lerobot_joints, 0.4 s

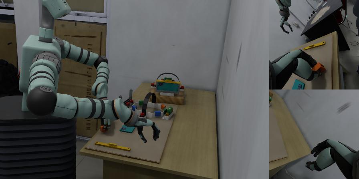R joints -12 85 0 120 40 -38 69, 453 -433 156, 31 -1 -95, 95 -2 31, 27, tips 12 20 105, 18 59 105, 3 59 105. L joints 75 29 -93 113 52 -52 56, 324 -79 46, 0 0 -100, -27 96 0, 12, tips 13 -25 104, 17 -49 105, 3 -50 105. Torso joints 238. Base. Camera 103 -1387 685, 26 92 -30, 97 -25 6
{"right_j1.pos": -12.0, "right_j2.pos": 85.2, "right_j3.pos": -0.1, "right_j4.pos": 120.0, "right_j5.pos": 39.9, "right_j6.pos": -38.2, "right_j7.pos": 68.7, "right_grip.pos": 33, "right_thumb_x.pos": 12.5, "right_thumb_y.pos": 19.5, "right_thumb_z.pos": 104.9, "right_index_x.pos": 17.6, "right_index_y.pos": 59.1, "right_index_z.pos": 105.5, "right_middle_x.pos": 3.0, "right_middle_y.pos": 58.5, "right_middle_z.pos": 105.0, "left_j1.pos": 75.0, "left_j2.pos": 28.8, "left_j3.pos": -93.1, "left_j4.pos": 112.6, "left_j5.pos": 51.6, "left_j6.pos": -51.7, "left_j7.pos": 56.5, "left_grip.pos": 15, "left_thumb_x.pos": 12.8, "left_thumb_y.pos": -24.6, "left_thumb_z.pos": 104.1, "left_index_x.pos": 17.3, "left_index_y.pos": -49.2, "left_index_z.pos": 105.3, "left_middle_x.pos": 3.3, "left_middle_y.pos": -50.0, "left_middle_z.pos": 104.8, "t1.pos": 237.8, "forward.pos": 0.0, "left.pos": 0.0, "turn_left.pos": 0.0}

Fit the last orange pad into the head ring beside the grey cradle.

{"right_j1.pos": -12.1, "right_j2.pos": 85.2, "right_j3.pos": -0.1, "right_j4.pos": 120.1, "right_j5.pos": 39.9, "right_j6.pos": -38.2, "right_j7.pos": 68.7, "right_grip.pos": 33, "right_thumb_x.pos": 12.4, "right_thumb_y.pos": 19.6, "right_thumb_z.pos": 104.9, "right_index_x.pos": 17.6, "right_index_y.pos": 58.3, "right_index_z.pos": 105.4, "right_middle_x.pos": 3.0, "right_middle_y.pos": 58.6, "right_middle_z.pos": 105.0, "left_j1.pos": 78.5, "left_j2.pos": 40.9, "left_j3.pos": -90.5, "left_j4.pos": 118.7, "left_j5.pos": 56.9, "left_j6.pos": -51.2, "left_j7.pos": 57.2, "left_grip.pos": 0, "left_thumb_x.pos": 13.8, "left_thumb_y.pos": -38.2, "left_thumb_z.pos": 100.2, "left_index_x.pos": 16.9, "left_index_y.pos": -40.2, "left_index_z.pos": 102.2, "left_middle_x.pos": 3.6, "left_middle_y.pos": -45.4, "left_middle_z.pos": 103.0, "t1.pos": 237.8, "forward.pos": 0.0, "left.pos": 0.0, "turn_left.pos": 0.0}
